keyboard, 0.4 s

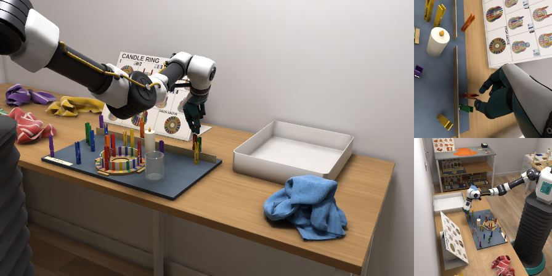R -23 480 1337, 20 97 -10, -42 18 89, 6, tips 15 32 124, 16 62 125, 6 44 75, -10 40 66, -22 39 59. Base. Camera 586, 1 36 93, 100 -3 0

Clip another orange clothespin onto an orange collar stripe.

> a1 f12 x5 thumb 0 7 0 index 0 -6 0
